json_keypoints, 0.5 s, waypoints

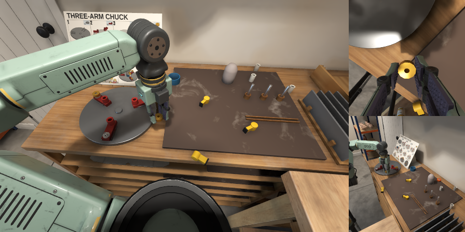R 552 31 948, 0 0 -100, 56 -83 0, 28. Camera 232 -4 1337, 63 -4 -78, -6 -100 0
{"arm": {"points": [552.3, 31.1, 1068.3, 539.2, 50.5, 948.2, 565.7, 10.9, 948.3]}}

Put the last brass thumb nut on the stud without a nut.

{"arm": {"points": [541.7, 99.0, 1072.7, 522.8, 105.1, 952.7, 560.3, 92.2, 952.7]}}
